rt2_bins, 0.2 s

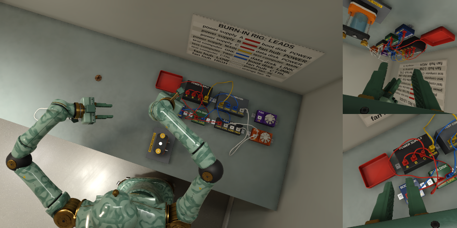R 650 -210 275, 49 -29 -82, -51 -86 0, 20. L 573 91 270, 13 -80 -58, 99 17 -1, 40. Base. Camera 381 -190 1272, 19 0 -98, 4 -100 1

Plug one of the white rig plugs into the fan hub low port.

0 128 128 128 128 128 128 208 128 128 128 128 128 128 163 129 154 148
